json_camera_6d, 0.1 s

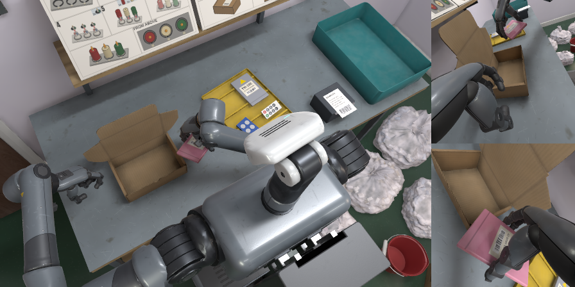R -59 -3 1172, 23 56 80, -81 -34 47, 89, tips 17 -7 124, 28 99 124, 6 99 125, -13 42 57. L -391 151 1073, 19 56 81, -59 72 -36, 16, tips 17 -23 107, 26 -69 109, 6 -44 74, -13 -40 67. Base. Camera 1189, 3 -44 -90
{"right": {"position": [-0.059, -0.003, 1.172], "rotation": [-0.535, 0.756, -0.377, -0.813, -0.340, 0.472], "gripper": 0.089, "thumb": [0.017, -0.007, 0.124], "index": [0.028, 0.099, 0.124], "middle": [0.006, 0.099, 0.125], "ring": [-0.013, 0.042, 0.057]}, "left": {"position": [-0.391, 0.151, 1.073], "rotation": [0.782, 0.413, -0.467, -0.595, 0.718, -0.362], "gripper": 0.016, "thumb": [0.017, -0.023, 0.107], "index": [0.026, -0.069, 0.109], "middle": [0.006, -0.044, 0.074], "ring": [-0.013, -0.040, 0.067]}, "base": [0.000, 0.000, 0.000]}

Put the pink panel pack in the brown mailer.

{"right": {"position": [-0.116, 0.014, 1.163], "rotation": [-0.694, 0.648, -0.315, -0.712, -0.548, 0.440], "gripper": 0.075, "thumb": [0.018, 0.009, 0.127], "index": [0.027, 0.089, 0.126], "middle": [0.006, 0.091, 0.125], "ring": [-0.013, 0.042, 0.057]}, "left": {"position": [-0.391, 0.151, 1.073], "rotation": [0.782, 0.412, -0.467, -0.594, 0.718, -0.361], "gripper": 0.016, "thumb": [0.017, -0.023, 0.107], "index": [0.025, -0.068, 0.108], "middle": [0.006, -0.043, 0.074], "ring": [-0.013, -0.040, 0.067]}, "base": [0.000, 0.000, 0.000]}
